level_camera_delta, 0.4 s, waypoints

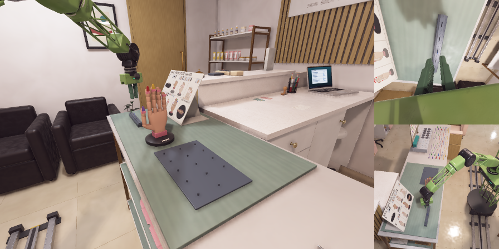R -301 212 934, 0 100 -1, -61 -1 -79, 16. Base. Camera 362, -1 37 93, 100 3 0

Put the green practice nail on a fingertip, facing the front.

R441572591501545499500 B500500500
